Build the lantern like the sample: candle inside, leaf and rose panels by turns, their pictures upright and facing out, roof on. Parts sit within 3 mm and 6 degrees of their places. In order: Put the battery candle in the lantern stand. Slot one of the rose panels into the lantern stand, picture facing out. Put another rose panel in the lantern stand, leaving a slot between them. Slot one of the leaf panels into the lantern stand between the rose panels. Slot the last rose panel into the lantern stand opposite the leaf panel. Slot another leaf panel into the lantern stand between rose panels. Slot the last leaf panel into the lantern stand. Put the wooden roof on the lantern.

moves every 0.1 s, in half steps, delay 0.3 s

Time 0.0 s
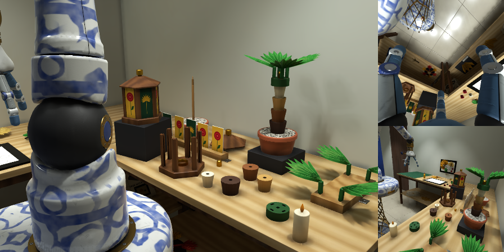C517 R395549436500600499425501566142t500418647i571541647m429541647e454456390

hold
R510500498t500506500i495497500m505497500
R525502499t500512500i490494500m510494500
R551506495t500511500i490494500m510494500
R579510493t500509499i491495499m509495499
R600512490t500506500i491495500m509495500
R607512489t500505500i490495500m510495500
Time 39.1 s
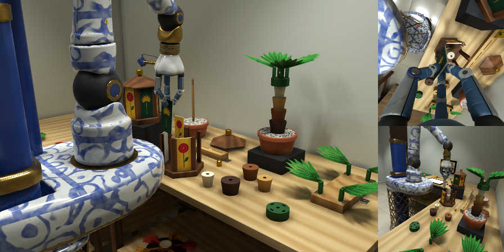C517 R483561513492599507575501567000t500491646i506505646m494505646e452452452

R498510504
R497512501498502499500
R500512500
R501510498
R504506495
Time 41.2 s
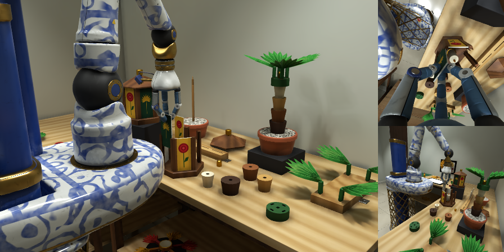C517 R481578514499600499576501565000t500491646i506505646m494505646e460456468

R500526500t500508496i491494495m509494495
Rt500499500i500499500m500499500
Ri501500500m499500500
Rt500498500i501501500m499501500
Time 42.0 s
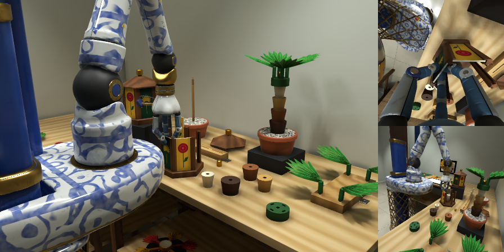C517 R481592514499600499576501565005t500489647i507506647m493506647e465460478

Ri505502501
hold
hold
R500498500t500499500i502501500m498501500
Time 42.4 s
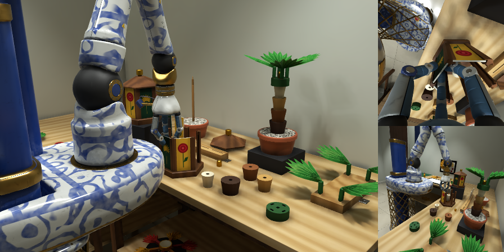C517 R481592514499600499576501565016t500483646i512508646m487508646e465460478

R500486500t500495500i506503500m494503500
R500470500
R500458500
R502454505
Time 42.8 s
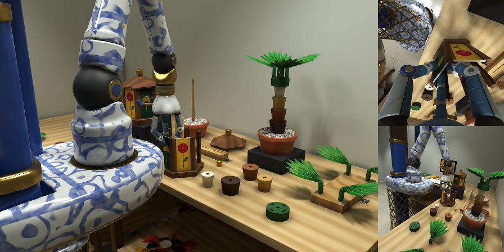C517 R481591514499600499576501565021t500481646i516510646m485509646e464459477

R507452528497498501500
R515452553
R520462578498498504500
R524474593498496504500
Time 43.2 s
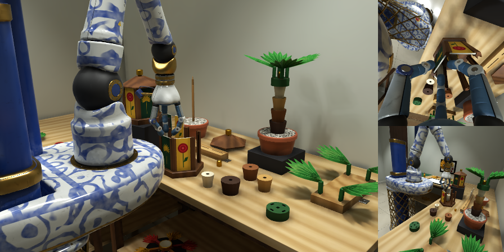C517 R481582517499600499575501566030t500478646i520512646m480511646e461457471

R526484603498496504500
R525490607498496504500
R521494605
R517498605501498503500
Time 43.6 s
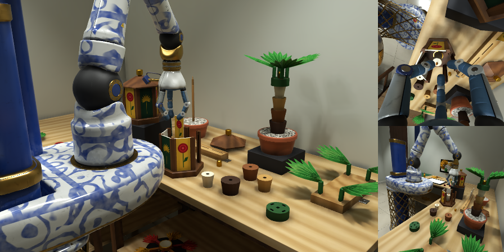C517 R486575535497600497574505568030t500478646i520512647m480511646e465461480

R514502606501498503500
R511508607499498502500
R505512606
R499518604500500500500
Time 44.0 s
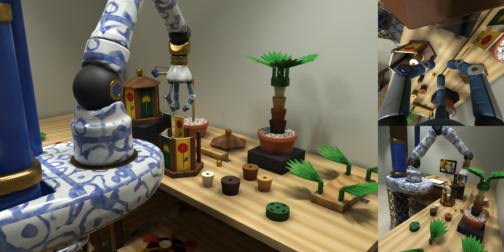C517 R490575558494600495572508569030t500478646i520512647m480511646e471471495

R489528597500502500500
R483538583
R483538554503502499500
R490532526503502499500
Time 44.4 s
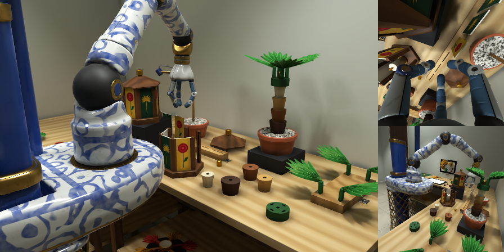C517 R489579582493600493572510568030t500478646i520512647m480511646e473487511

R497518507
hold
hold
hold
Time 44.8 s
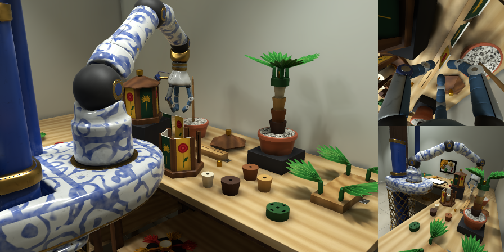C517 R488585587493600494573509568030t500478646i520512647m480511646e472496517

R501508503t500504500i496497500m504498500
R505518504
R506534505m504498500
R506544505t500504500i496498500m504498500
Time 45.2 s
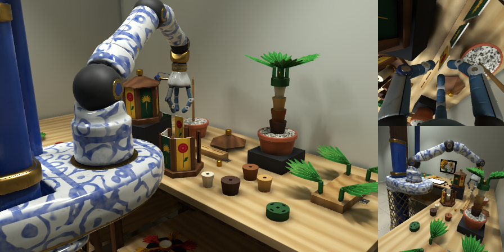C517 R488585587494600494573509568029t500478646i519511647m481511646e472496517

R503540504i496498500m504498500
R500528500t500504500i496498500m504498500
R499514497t500504500i495497500m504497500
Rt500504500i495497500m504497500
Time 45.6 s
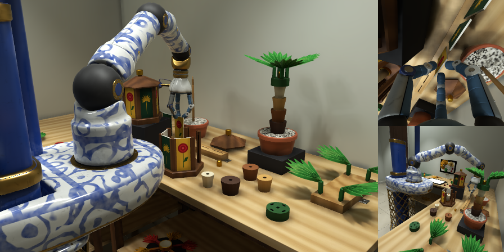C517 R489593589494600494573509568018t500484646i515508647m486509646e473501520

Rt500504501i495497500m504497500
Rt500504501i495497500m504497500
Rt500499500i495497500m504497500
Ri500500499m505497499
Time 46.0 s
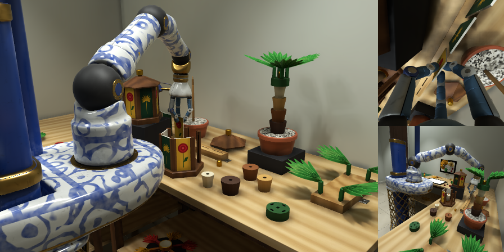C517 R489595588494600494573509568008t500488646i510506647m490506647e473501520

R500498500t500503499i498498499m502499499
R502484501500502500500t500510496i491494494m508495494
R504468502t500516493i483490489m515491489
R504458502500500500500t500518490i479488485m519488486
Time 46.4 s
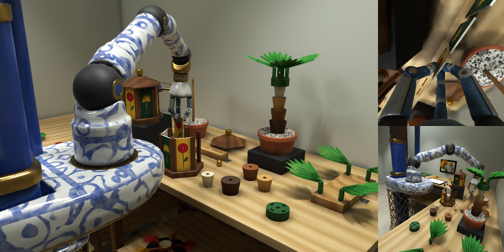C517 R489595588494600494573509568004t500487647i508505647m493504647e473501520

R503448499500496500500
R503426495500484500500
R503410484500470500500m518489487
R506412469502446501500
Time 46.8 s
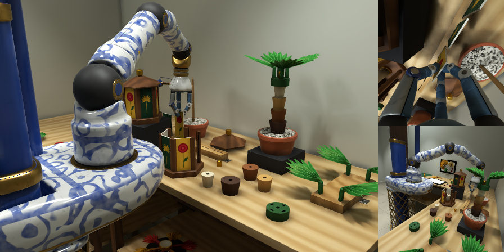C517 R489587589494600494573509568000t500490646i505504646m494504646e473498518

R507422457502426501500
R508440451501416503500
R508454451499412502500
R511466450499410502500
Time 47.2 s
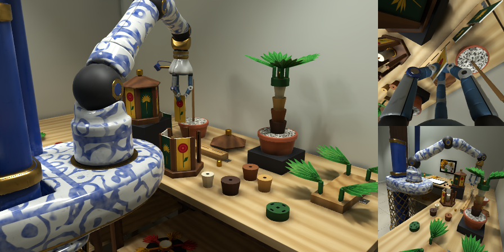C517 R490569583496600494543507590000t500490646i505504646m494504646e473486510

R510474447500410504500
R510478447500410504500
R510482447498410504500
R510484447496410503500
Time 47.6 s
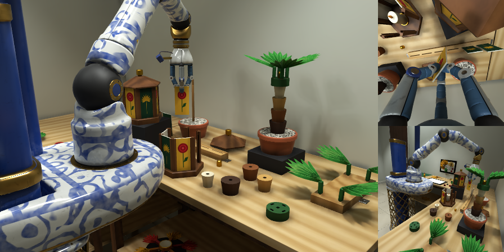C517 R492561572498600494479506598000t500490646i505504646m494504646e476477500

R510486445496412503500
R510488445498410504500
R510492445496410503500
R510494445496410503500
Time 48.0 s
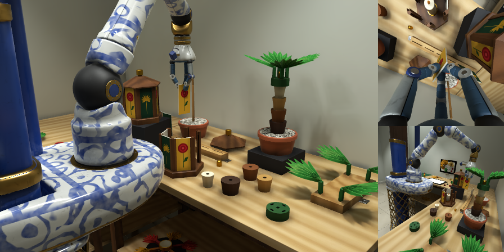C517 R494558560501600493424505565000t500490646i505504646m494504646e477470490

R510494443495410502500
R510496441495412502500
R510500441495412502500
R511504443495414502500
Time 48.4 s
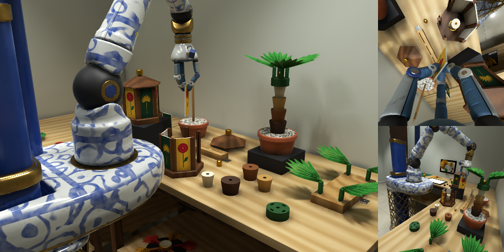C517 R497556548504600493400504504000t500490646i505504646m494504646e478464479

R510510447496422500500
R505518462496444500500
R501524479497468501500
R502516492
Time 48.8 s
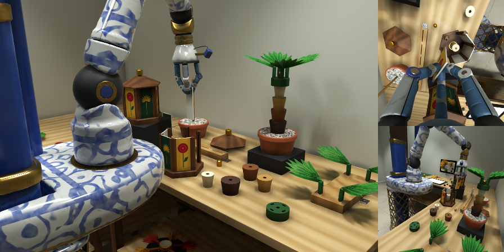C517 R499558536507599493416503446000t500490646i505504646m494504646e476460470

R502506496
hold
hold
hold
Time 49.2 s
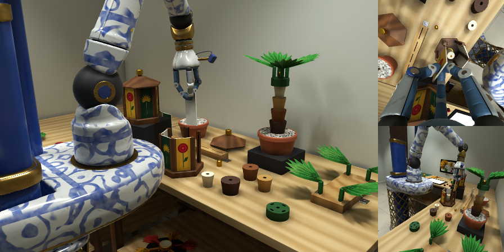C517 R499561533508599493425502434000t500490646i505504646m494504646e476460469

R500504500501498498500
R500508500502498496500
R501510498503500495500
R501510498503500495500
R500512500
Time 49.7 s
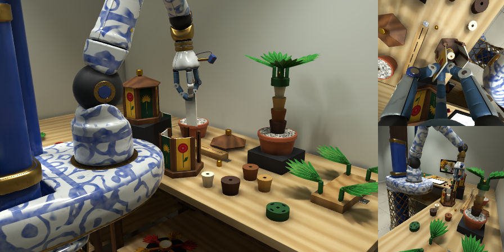C517 R499562534509599494425503434000t500490646i505504646m494504646e476460469

R499510502
R497508505
R496506505
R499506502502500501500
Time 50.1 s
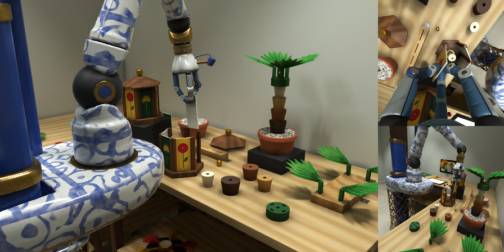C517 R499564533511599495425505434000t500490646i505504646m494504646e476460469

R504508497504500502500
R502508496
R501504498
hold
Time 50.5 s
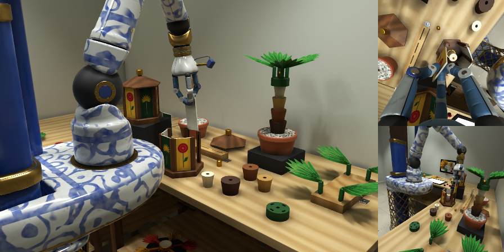C517 R499566534511599496425506434000t500490646i505504646m494504646e476460470

hold
hold
R503508495505500504500
R507518490509500509500
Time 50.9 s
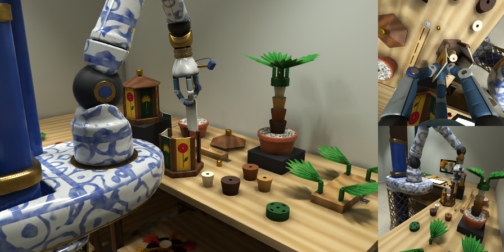C517 R499566534511599496425506434000t500490646i505504646m494504646e476460470

R508538488511500510500
R506556492510500507500
R504572497
R501578498502500501500
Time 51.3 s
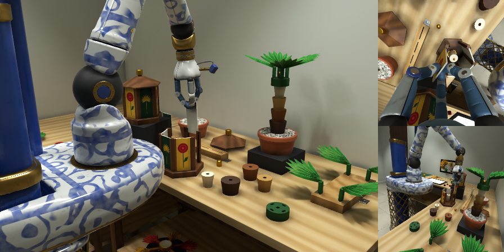C517 R500571532506600501425506434000t500490646i505504646m494504646e479461468

R498572499
R500558500
R500540500
R498526499t500513494i485491490m514491491
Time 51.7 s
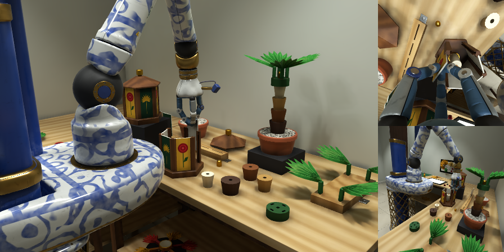C517 R500586532504600504425506434000t500490646i505504646m494504646e486466474

Rt500504498i495497497m505497497
R500502500t500499500i501500500m499500500
Rt500499500i501501500m499501500
Rt500498500i502501500m498501500
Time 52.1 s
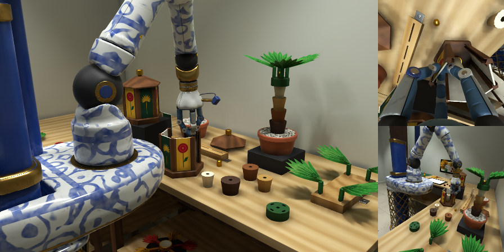C517 R500592532505600504425506434000t500490647i505504646m494504646e488468477

Rm498501500
Rt500495499i506503500m495503500
Rt500494499i507503500m494503500
Rt500496500
Rt500499500
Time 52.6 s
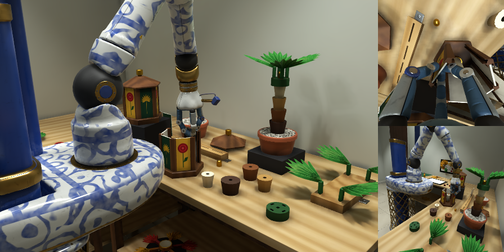C517 R500592532505600504425506434006t500487647i508506647m492506646e488468477

hold
hold
hold
R500486500t500494500i505503500m494503500
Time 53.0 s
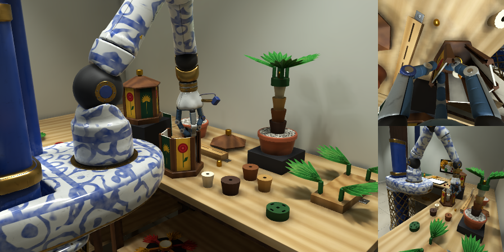C517 R500592532505600504425506434017t500482646i514508647m486508646e488468477

R500470500
R500458500500502500500
R501454503500508500500
R500456520499530502500
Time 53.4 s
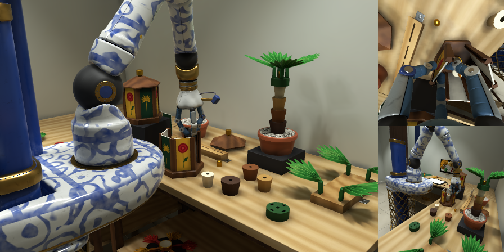C517 R500589532505600504425506434025t500479646i517510647m483510646e487467476

R501460536499554502500i501500500
R498470550499572502500
R497478558499582502500
R495482562500586500500
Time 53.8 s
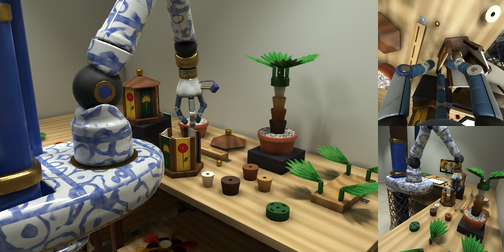C517 R501580536505600503413506452030t500477646i519511647m480511646e483465474

R494486564500586500500
R492490565502586501500
R489492566502588501500
R486492566502586501500
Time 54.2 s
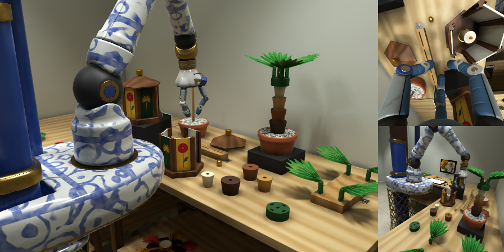C517 R500576548505600499401505511030t500477646i520511647m480511646e481468484

R485494568502588501500
R484496567502588501500
R481498568502586501500
R476498568504586502500
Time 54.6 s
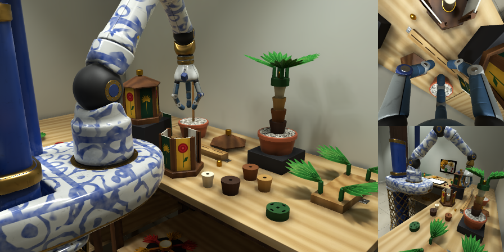C517 R497575563502600497427504568030t500477646i520511647m480511646e478474495

R475500568504586500500
R470502568503588499500
R466506568503588499500
R460510570504588500500
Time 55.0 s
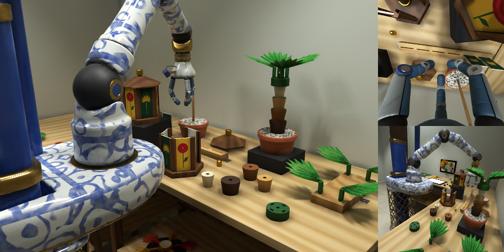C517 R492574579500600497490503599030t500477646i520511647m480511646e474482506

R455514567505586498500
R449526562504580497500
R446536554504570497500
R460538534503546499500
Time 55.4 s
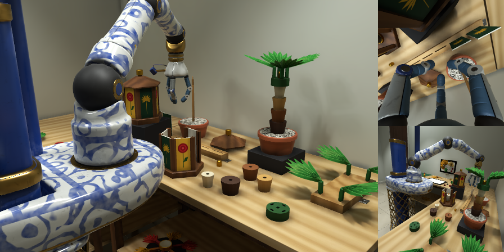C517 R484576592499600498544502590030t500477646i520511647m480511646e467492517

R478532514503522499500
R492518503
R497506501
hold
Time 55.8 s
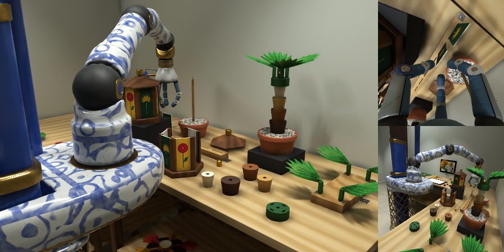C517 R476584600500600499573501568030t500477646i520511647m480511646e462501523

hold
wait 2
R502508501t500504500i496498500m503498500
R502520501
R504536502t500504500i496498500m503498500
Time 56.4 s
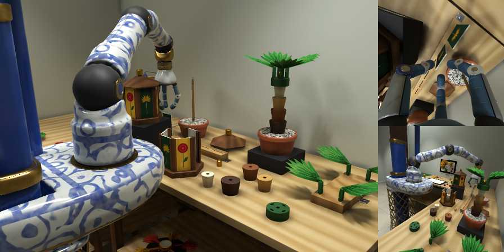C517 R476584600500600500573500568030t500477646i520511647m480511646e461501523

R504546502502500501500t500504500i495497500m504498500
R502540501t500504500
R500526500t500504500i495497500m504498500
R500514500t500504500i495497500m504498500
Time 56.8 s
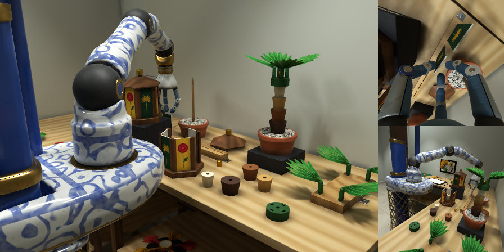C517 R476591600500600500573500568021t500482646i516509647m484509646e462504524

Rt500504500i495497499m504498500
Rt500504500i495497499m504498500
Rt500504500i495497500m504498500
Rt500501500i500500501m504498500
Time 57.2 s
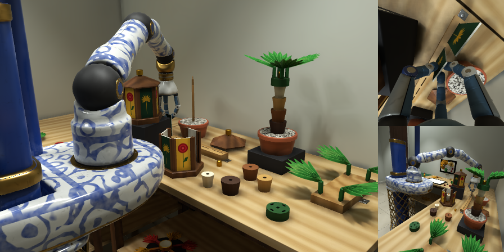C517 R476595601500600501573500568010t500487646i510506647m488507646e462506525

Rt500499500i501500500m504497500
R501496498m504497500
R500484500m504497500
R500470500t500505498i494496497m504497497
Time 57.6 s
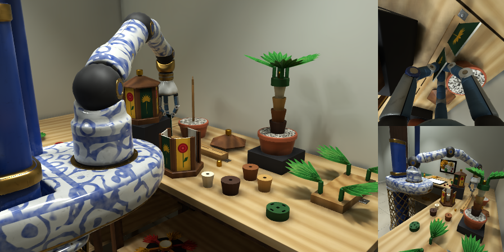C517 R476595601500600501573500568005t500488647i508505647m492505647e462506525

R498458499t500511494i486492492m510494492
R501448498t500517491i480489487m517490487
R503428495500496500500t500516491i480489486m518489486
R505412489500490500500
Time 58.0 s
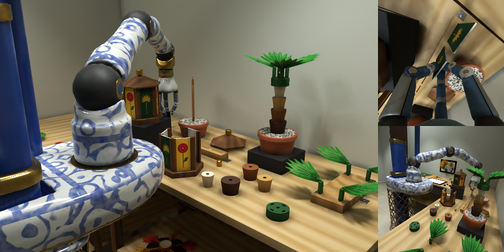C517 R476590601500600501573500568002t500488646i507504646m494504646e462503524

R510400478500480500500
R517402464499468502500
R527412444498452504500
R531426426498438504500
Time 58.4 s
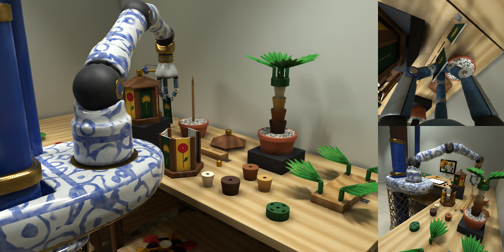C517 R477572598500600501568499574000t500490646i505504646m495503645e462494519

R537444413498428504500
R538460405498422504500
R538474401498420504500
R538484396496420503500
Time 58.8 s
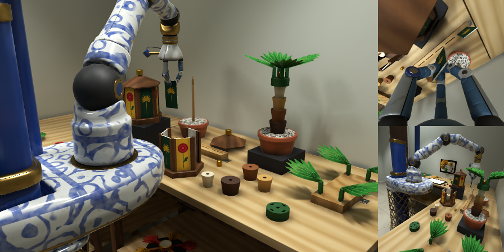C517 R483556584497600501531500595000t500490646i505504646m495503645e467479506

R537492394496422505500
R537496394496422505500
R536500395494424504500
R534504395495426502500
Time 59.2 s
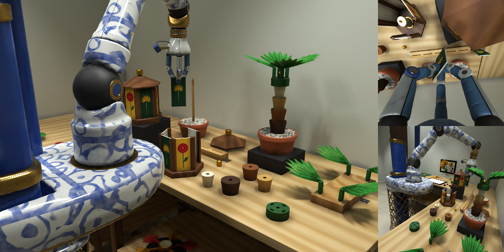C517 R491552562495600498475500597000t500490646i505504646m495503645e471467489

R532510396495428502500
R533514394495428502500
R530520399495434502500
R527526411495444502500
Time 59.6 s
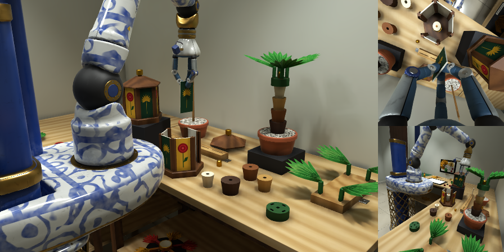C517 R498553540496600494428501570000t500490646i505504646m495503645e470460475

R519528441496462500500
R510526469497480501500
R503518488
hold
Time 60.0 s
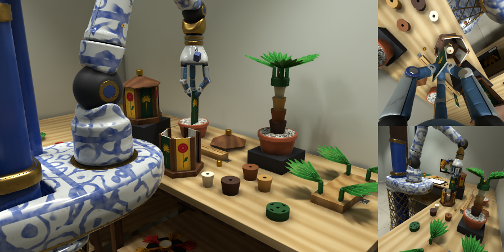C517 R503558522498600490407501536000t500490646i505504646m495503645e468457467

hold
hold
R500502500498498499500
R499506502
R498510504496496500500
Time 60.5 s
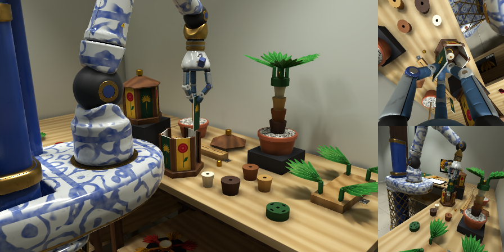C517 R504561520497599490406501533000t500490646i505504646m495503645e469457467

R498510504496496500500
R500512504496498500500
R501512503
R501508503
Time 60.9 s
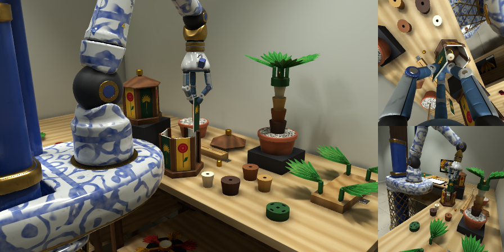C517 R504562521498599487405502531000t500490646i505504646m495503645e470458469

R502506505
R500506504502500501500
R500508500503500499500
R498508495504500500500
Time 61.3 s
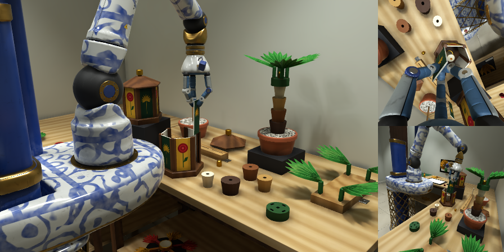C517 R504564521498599486405502530000t500490646i505504646m495503645e472459471

R499506497
hold
hold
hold
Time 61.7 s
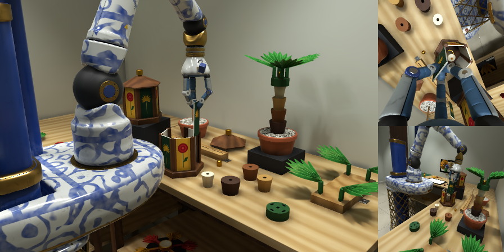C517 R504566521498599488405502530000t500490646i505504646m495503645e472459470

R497506492506500496500
R495518487512500494500
R496536485513498495500
R496556489511498496500
